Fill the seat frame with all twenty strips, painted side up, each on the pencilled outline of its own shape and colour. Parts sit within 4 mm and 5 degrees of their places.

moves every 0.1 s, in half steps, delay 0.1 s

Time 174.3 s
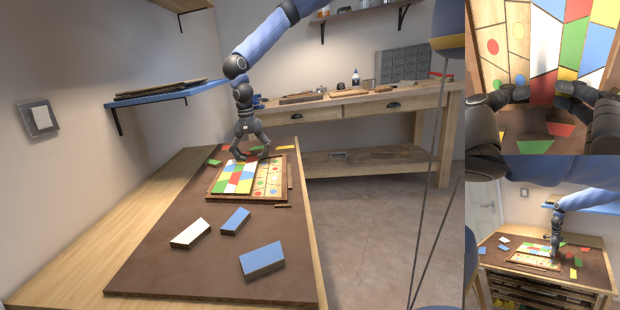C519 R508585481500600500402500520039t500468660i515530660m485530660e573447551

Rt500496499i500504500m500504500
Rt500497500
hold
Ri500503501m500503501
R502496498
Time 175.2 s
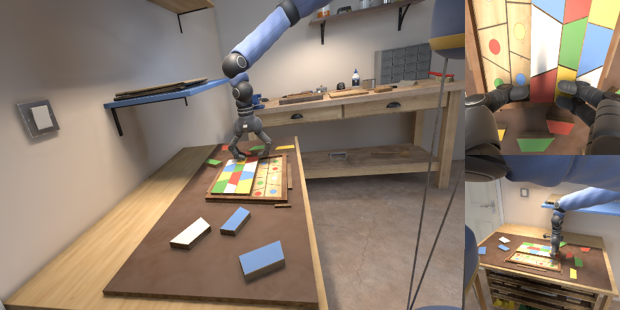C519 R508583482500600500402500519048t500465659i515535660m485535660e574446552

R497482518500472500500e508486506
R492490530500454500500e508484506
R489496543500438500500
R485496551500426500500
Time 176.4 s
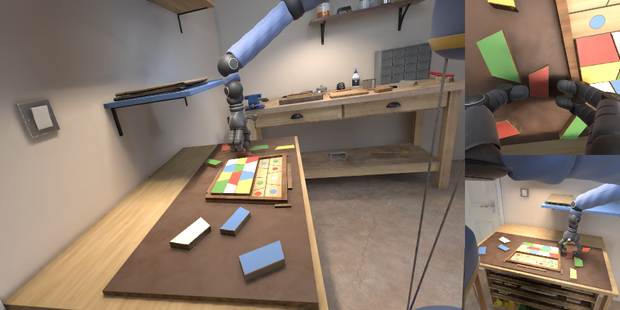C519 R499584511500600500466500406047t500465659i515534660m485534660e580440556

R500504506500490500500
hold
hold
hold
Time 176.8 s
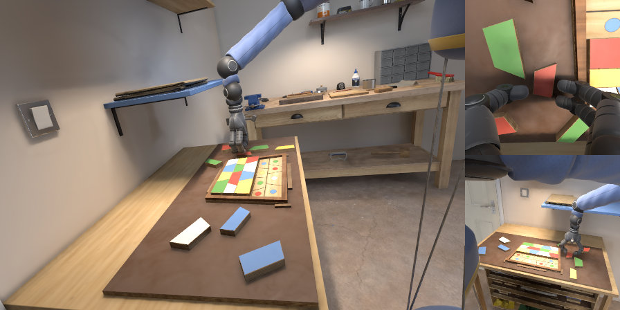C519 R499584512500600500470500404047t500465659i515534660m485534660e580440556

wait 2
R508500494500502500500t500500501i500499500
R517502491500504500500t500502500i500497499m500498499
R519502491500506502500t500500501i500499500m500500499
R514502493t500502499i500498499m500498499
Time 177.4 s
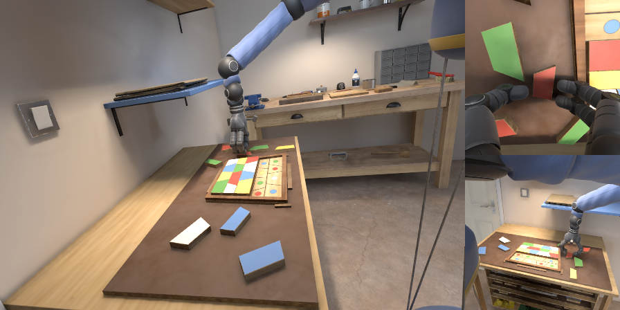C519 R501585511500600500469500405045t500465659i515533660m485533660e581441557

R508508494500502500500i500499500m500498500
R502514496t500500499m500499500
R500510498t500504499i500496500m500496500
Rt500501500i500499500m500499500
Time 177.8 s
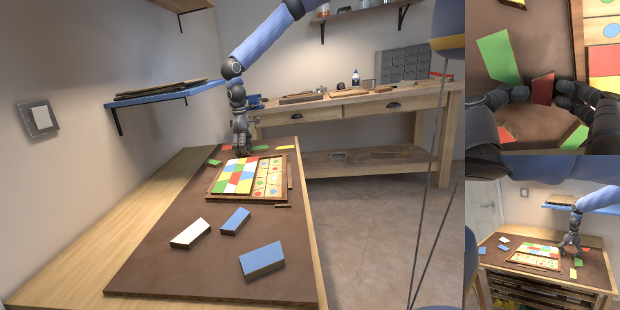C519 R502588510500600500467500406043t500467657i515532660m485532659e580442556

Rt500501501
Rt500499502m500501501
Rt500503502i500496501m500496501
Rt500510501i500489500m500489500
Rt500501500i500499500m500499500
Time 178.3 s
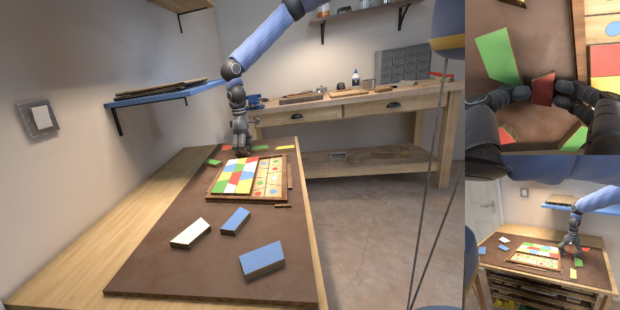C519 R502588510500600500467500406036t500470658i515529660m485529660e580442556

Rt500503499i500498499m500498499
Rt500505497i500496497m500497497
Rm500496498
Rt500506498i500495498m500495498
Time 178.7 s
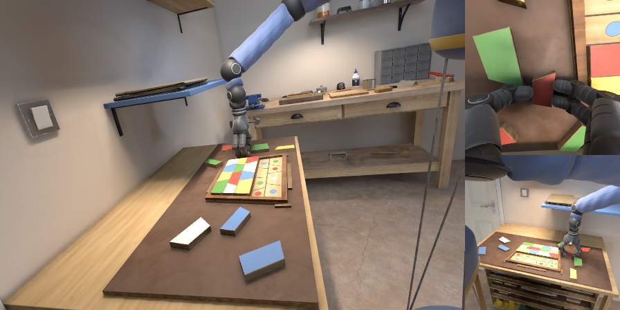C519 R502588510500600500467500406032t500473658i515527660m485527660e581442556

hold
R502496498
R502488498
R502480498
R502468496
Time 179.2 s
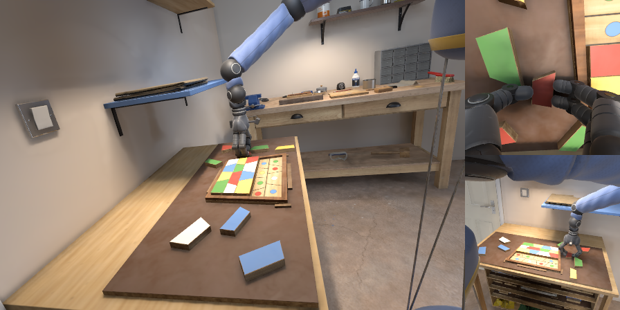C519 R502587510500600500467500406032t500473659i515527660m485527660e581441556

R502462492500498500500
R503460476500488500500
R503466454500476500500
R504478426502462500500
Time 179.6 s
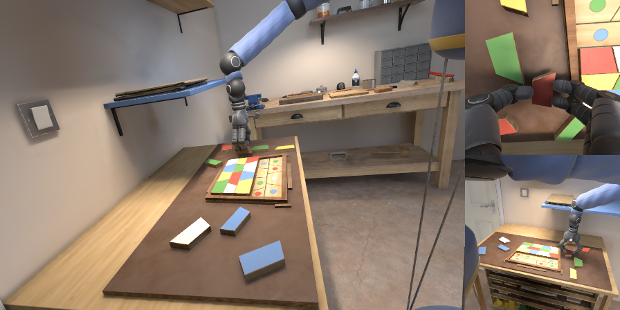C519 R502580507500600500473500404032t500473659i515527660m485527660e582439557

R504490400502448500500e451502475
R505494382500438500500e436502464
R506494374500434498500
R510496372500434498500
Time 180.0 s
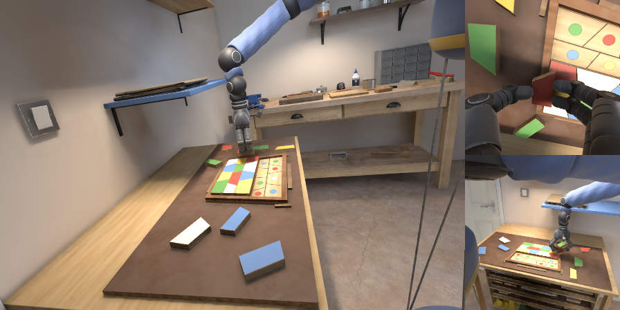C519 R502578486499600500512500401032t500473659i515527660m485527660e569440550

R510498372500434500500
R510498372498432500500e423510441
R508498372498432500500e422506437
R506496374500434500500e422506433
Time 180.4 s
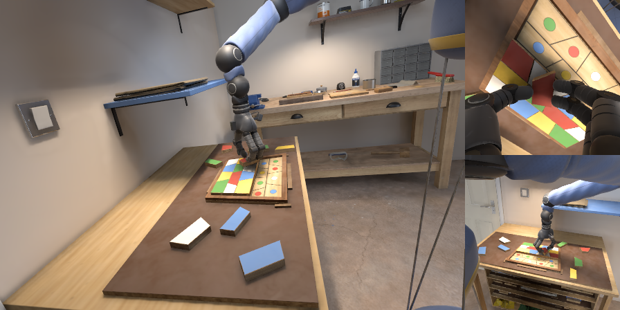C519 R504578458500600500559500419032t500473659i515527660m485527660e553442538

R505496378500436500500e424510427
R507496386500440500500e430508428
R508498398500446500500e438508430
R507498416498456500500e453508443
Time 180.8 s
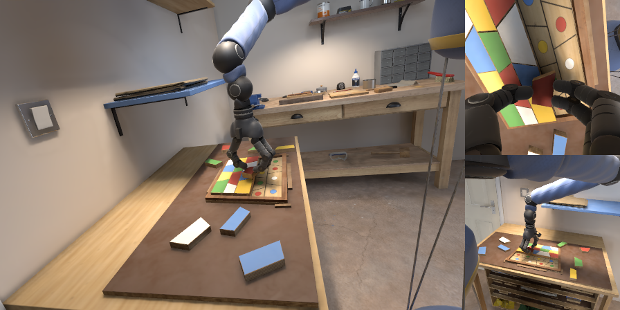C519 R505578433500600500589500454032t500473659i515527660m485527660e537443522

R504500432498466500500
R503502452500476500500
R504502466500482500500
R503502480
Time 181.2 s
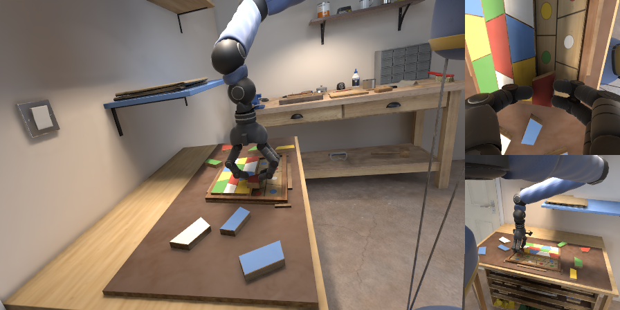C519 R505579420500600500597500477032t500473659i515527660m485527660e530444513

R502500492500496500500
R502498496
hold
hold
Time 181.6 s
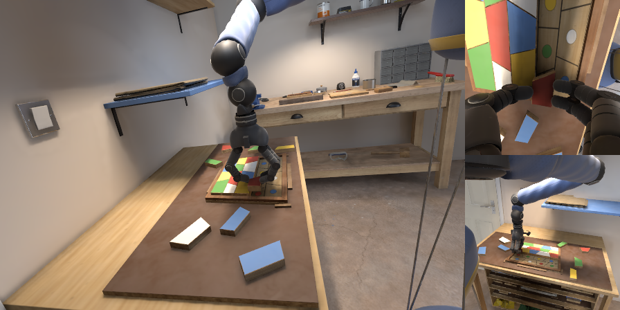C519 R505579418500600500598500480032t500473659i515527660m485527660e530445512

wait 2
R508498498
R512500499
hold
R504502498
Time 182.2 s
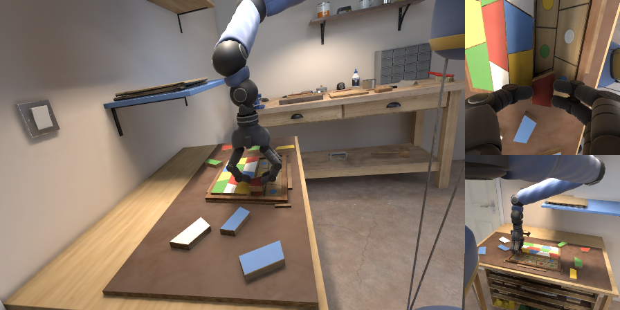C519 R507580419500600500598500480032t500473659i515527660m485527660e530445512

R502506498
R502510498
R500510500
R498508500
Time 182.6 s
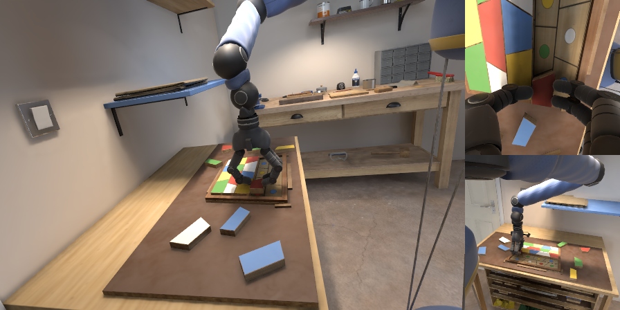C519 R507582419500600500598500480032t500473659i515527660m485527660e530447512

R500508498
R502510496
R502508496500500502500
R500504496
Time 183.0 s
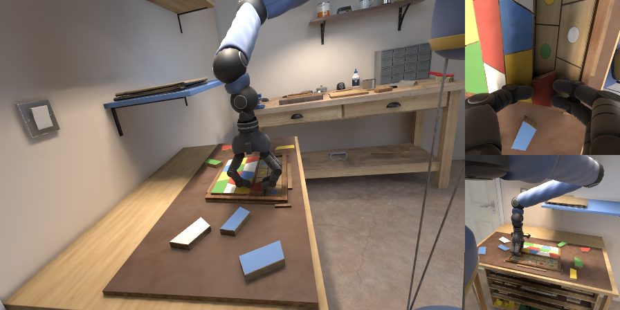C519 R506585418500600500598500480032t500473659i515527660m485527660e530448512

R502502496
hold
R502498498
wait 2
Rt500503498i500497499m500498499
Rt500500499i500499500m500499500
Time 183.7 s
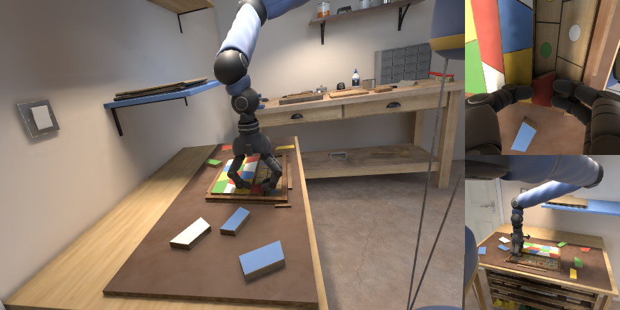C519 R506585418499600500598500480032t500473659i515527660m485527660e530448511

Rt500498500i500502500m500502500
Rt500497500i500503500m500503500
Rt500495501i500505500m500505500
R502498498t500492502i500506500m500506500
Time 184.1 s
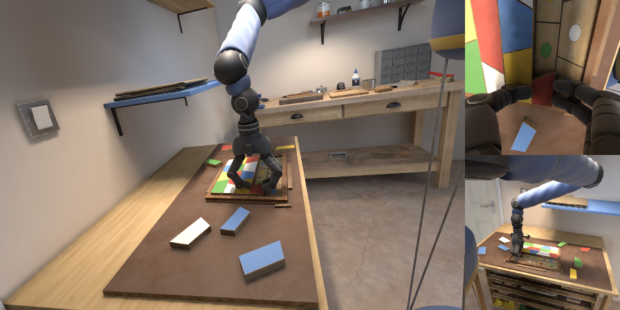C519 R506585418500600500598500480035t500471658i515529660m485529660e530448511

Rt500492502
hold
Rt500495501
Rt500496500
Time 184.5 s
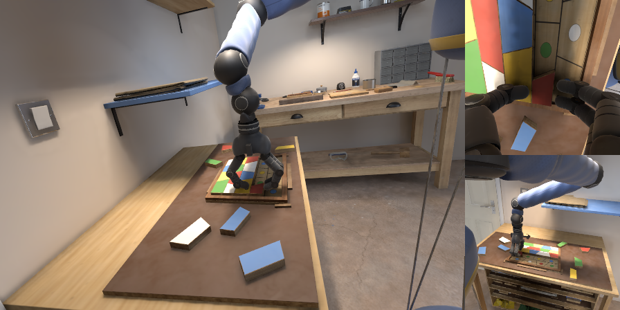C519 R506585418499600500598501480047t500465659i515534660m485534660e530448511

R502494498
R502486498
R500474500t500501500
R500466502500502500500t500503500e503478510
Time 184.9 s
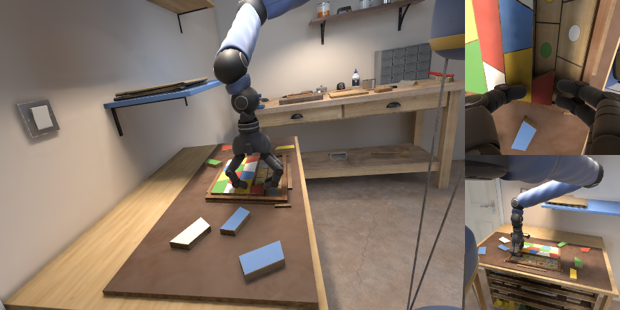C519 R506584418499600500598501480050t500461659i515534660m485534660e530447512

R495468512500512500500
R486476531500526500500
R475486557502544504500
R463492580502562508500
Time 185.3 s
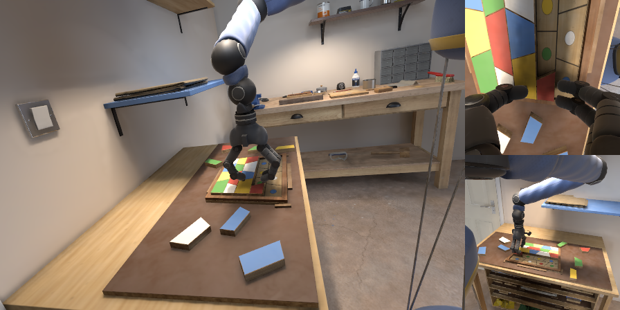C519 R503578423499600500594501467047t500464659i515534660m485534660e534444518

R454496597501574514500e551496559
R450498605501580520500
R448496605500584526500
R450498605498584532500
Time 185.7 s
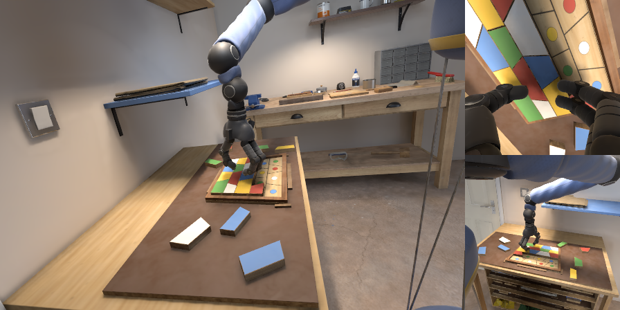C519 R493578445489599504562510422047t500464659i515534660m485534660e545444530

R450496605496582536500e565504560
R451498607492582538500e565506554
R447496607488582539500e569512554
R449500609484578539500e569512550
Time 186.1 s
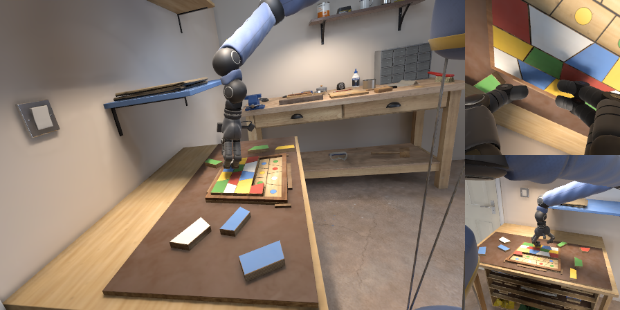C519 R479578471467594514493512401047t500464659i515534660m485534660e559445542

R449502607478576537500e565510544
R450506603474574534500e560514538
R454508591474564529500e548514529
R463510576477550523500e535512518
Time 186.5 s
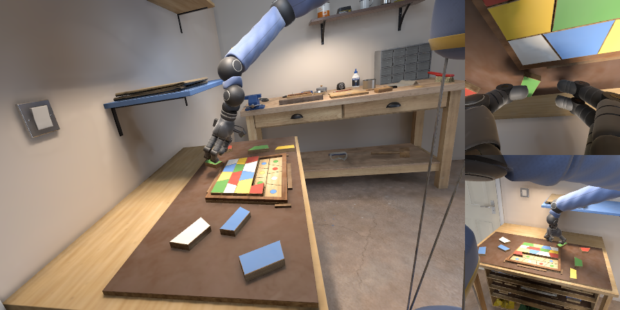C519 R469579491456588519447492416047t500464659i515534660m485534660e570447549

R473508550483534515500
R488506525490520507500
R496504508496508504500
hold
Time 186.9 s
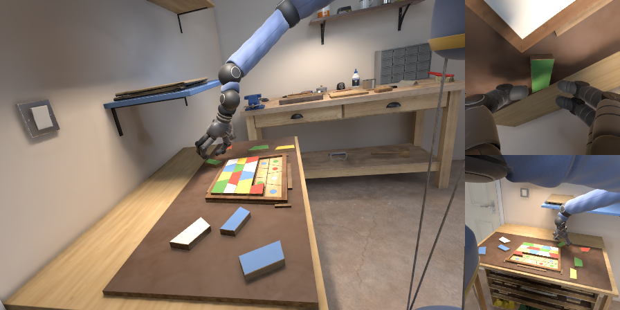C519 R464582501454586520430478432047t500464659i515534660m485534660e573448551

hold
hold
hold
hold
R498504496
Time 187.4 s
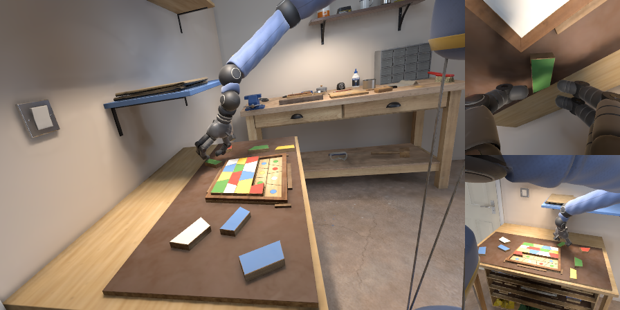C519 R464582501453586520430478432047t500464659i515534660m485534660e573448551

R496512494
R498520494
R500522498
R502516498
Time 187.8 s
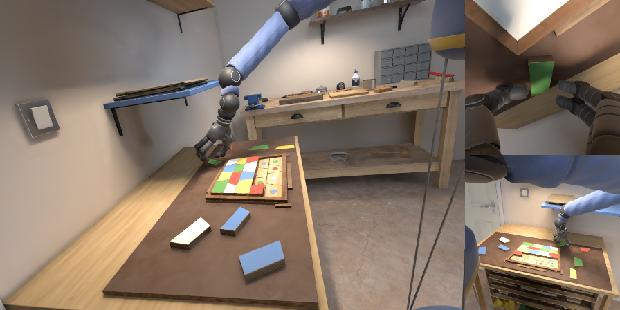C519 R463586501453586520430478432047t500464659i515534660m485534660e571451549

R502510498
R504506498
hold
R502498498
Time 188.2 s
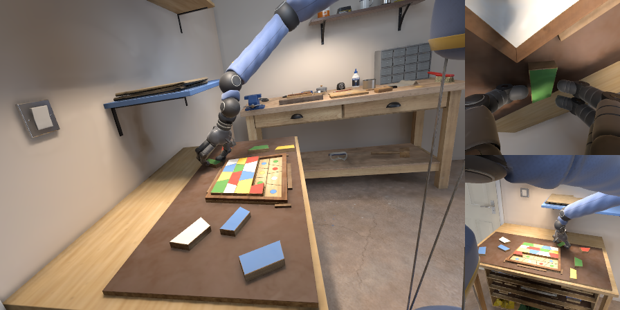C519 R463589501453586520430478432047t500464659i515534660m485534660e571452549

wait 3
Rt500508500i500492500m500492500
Rt500500501i500499500m500499500
Rt500503499i500496499m500496499
Rt500505500i500495500m500495500
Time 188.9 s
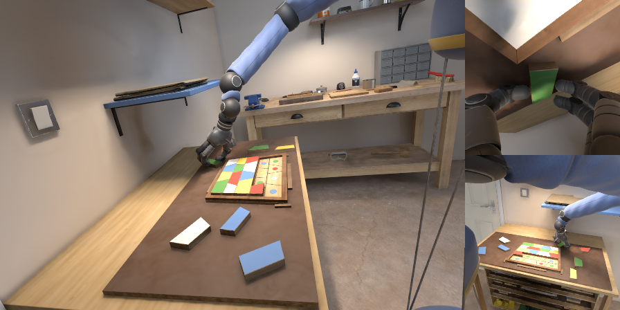C519 R463589501453586520430478432041t500467659i515530660m485530660e571452549

Ri500495500m500495500
Ri500495500m500496500
Rt500500499i500499499m500501500
Rt500502497i500497498m500499499
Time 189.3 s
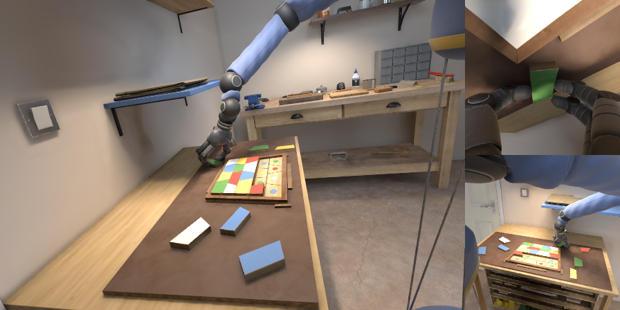C519 R463589501453586520430478432035t500470659i515529660m485526660e571452549

Rt500504497i500495498m500497499
Rt500505497
R502490498t500506498i500494498m500496499
R502480498i500493498
R502468498
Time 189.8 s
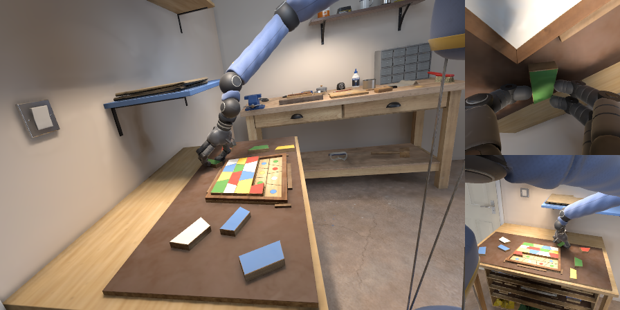C519 R463588501453586520430478432032t500471658i515528660m485523659e571451549

R502456498t500506498i500492498
R506450498500496500500m500499500e513480511
R514452499500490500500e525474520
R532462502500476500500e546474529
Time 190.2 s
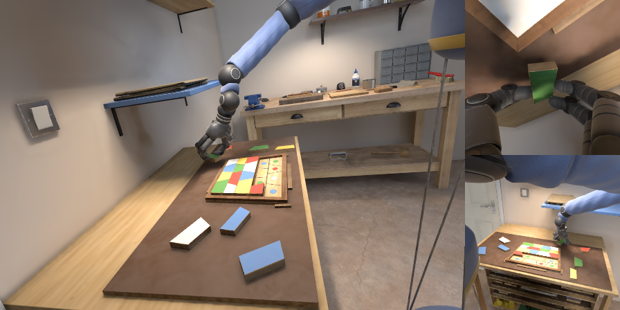C519 R464580501453586519432478430031t500472659i515528660m485521658e575447552

R554478507500458500500
R576488509500442500500
R590494509498432500500
R596496510498426500500
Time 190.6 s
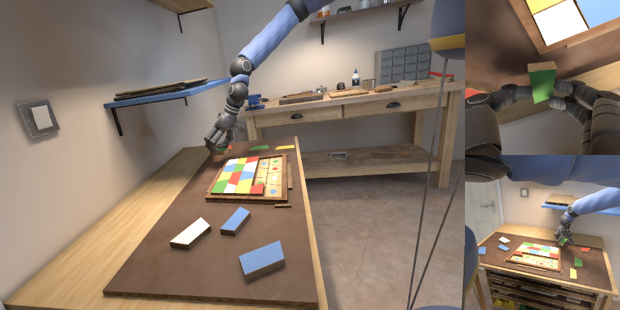C519 R476576502450586503458479412030t500472659i515528660m485521658e595441562

R597498512498422502500
R594506510498428502500
R578520507498440500500
R554528503498456500500
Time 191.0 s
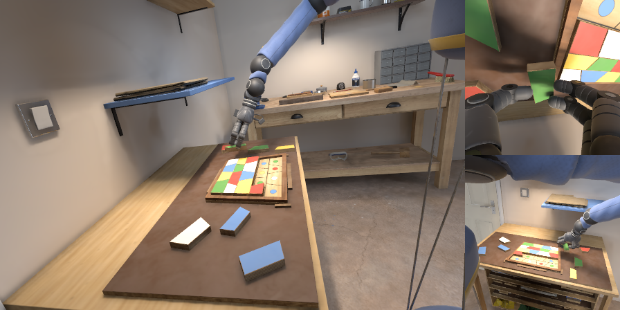C519 R495577503454586477508478403030t500472659i515528660m485521658e612437568

R530528502498474500500
R516528501
R508528500500496498500
R504526498500498500500
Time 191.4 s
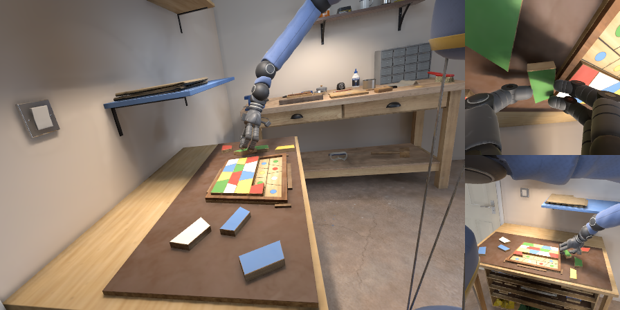C519 R501584504459586469524478406030t500472659i515528660m485521658e611438568

R502518498
R504512500
R502506498
R502504498
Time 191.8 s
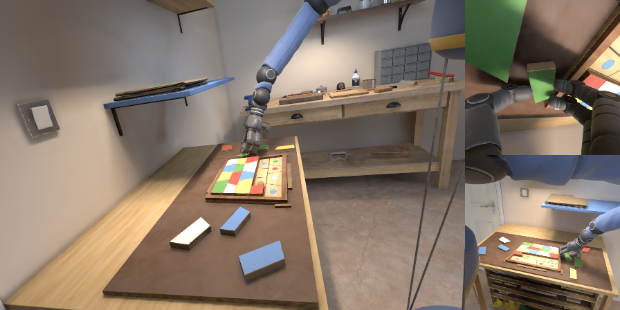C519 R501588504459586469525477406030t500472659i515528660m485521658e610439567

hold
hold
Rt500506498i500491497m500499500
hold
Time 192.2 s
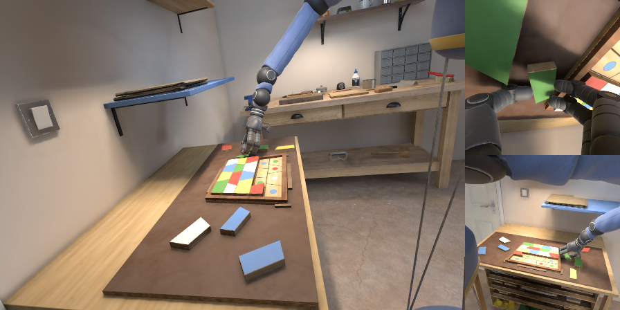C519 R501588504459586469525478406029t500473658i515528660m485520658e609439567

Rt500503499i500495499
Rt500501500i500499500m500501500
Rt500498500i500501500m500502500
Rt500497500i500502500m500504500
Rt500495500i500503499m500505500
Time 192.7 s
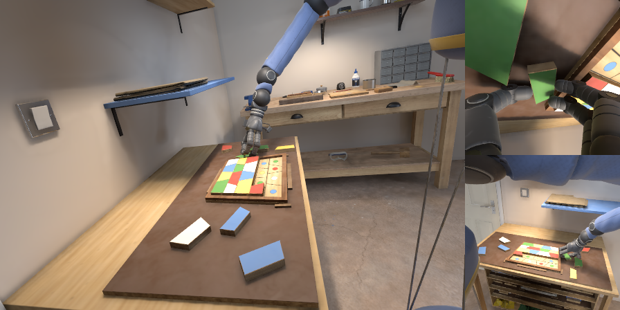C519 R501589504459586469525478406033t500471658i515530660m485522658e609439567

Rt500494500i500505500m500509501
Rt500496500i500504500m500508501
Ri500501500m500507501
hold
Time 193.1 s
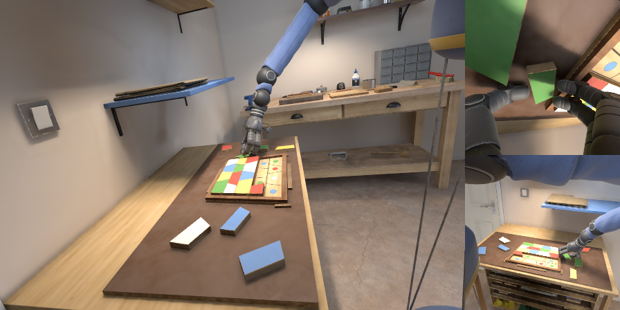C519 R501589504459586469525478406044t500466658i515534660m485531659e609439567

Rm500502501
R502492498
R502484498
R502474498
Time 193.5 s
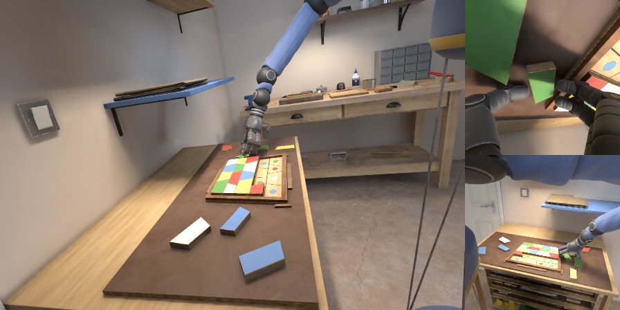C519 R501588504459586469525478406045t500465658i515533660m485533660e610439567

R502468498
R504468498
R504478498502498498500
R506490498506496494500
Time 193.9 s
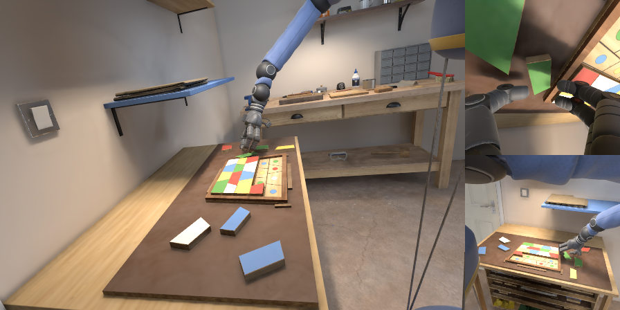C519 R502582504460587470525479406045t500466658i515533660m485533660e613437568

R506494498513494487500
R506496498521492477500e453502489
R506496498530490468500
R506496498536488462500
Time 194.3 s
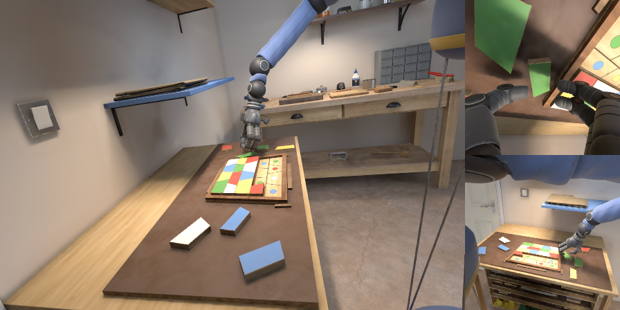C519 R503582505474594480528487405045t500466658i515533660m485533660e604438566

R508498498534488460500
R508500500528490466500
R508504500520492475500
R506506500513494487500
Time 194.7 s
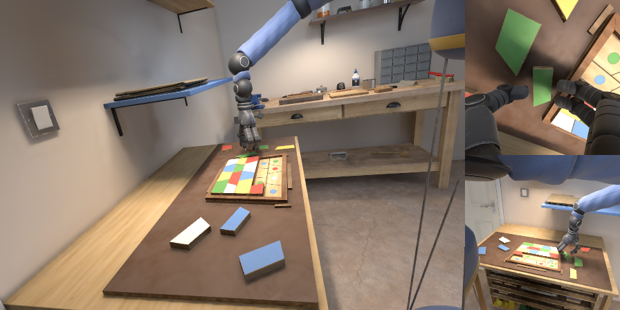C519 R505583505497600497534498406045t500466658i515533660m485533660e586440559

R506504500506496494500
R506502498
R504500498
hold
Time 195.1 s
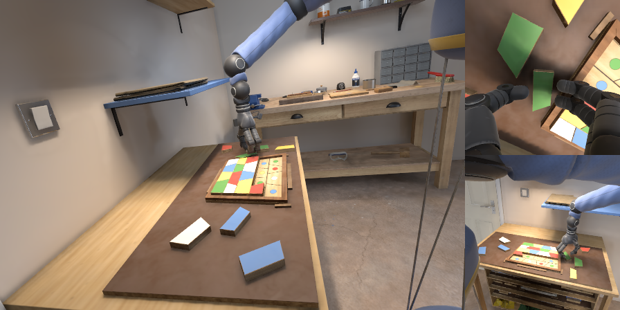C519 R506584505499600500535500406045t500466658i515533660m485533660e584441558

hold
hold
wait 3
R504496500
hold
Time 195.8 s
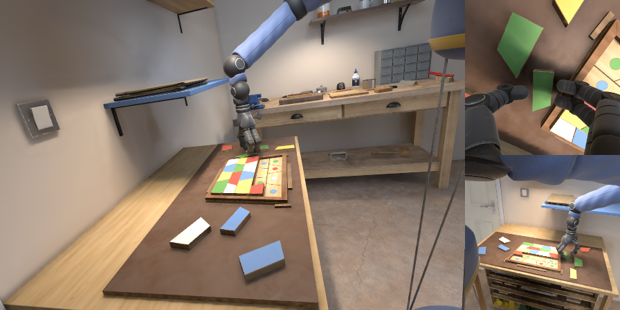C519 R506584506500600500535500406045t500466658i515533660m485533660e583441558

hold
hold
R498502496t500502500i500499500m500499500
R496510496t500504499i500498499m500498499
R496514496t500502500i500499500m500499500
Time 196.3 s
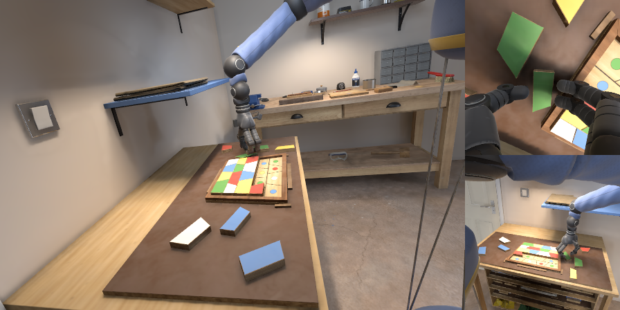C519 R505586505500600500535500406043t500467658i515533660m485532660e583442557

R500514498t500500501i500498500m500499500
R502508498
Ri500499500
hold
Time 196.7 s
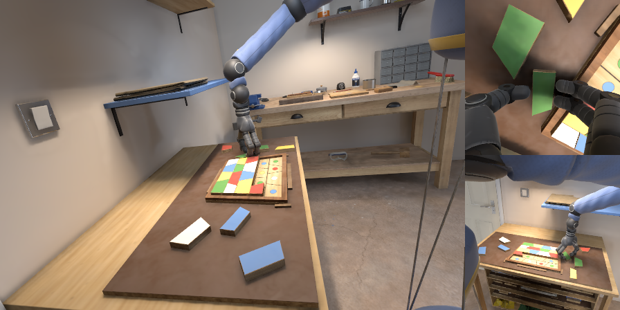C519 R505588505500600499535500406041t500467659i515531660m485531660e582442557

hold
hold
Rm500500501
R502498498
hold
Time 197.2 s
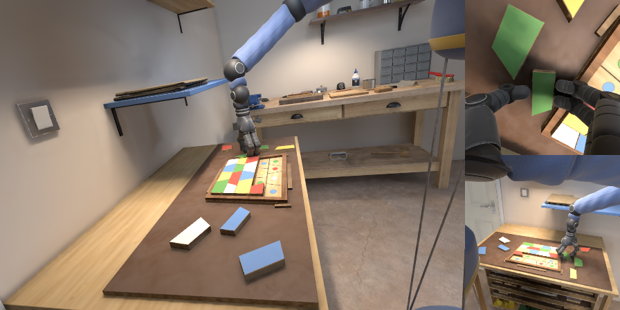C519 R505588505500600499535500406041t500467659i515531660m485531660e582443557

hold
Rt500509500i500492500m500492500
Rt500502500i500499500m500499500
Rt500503499i500498500m500497499
Rt500502498i500499499m500498498
Ri500498499
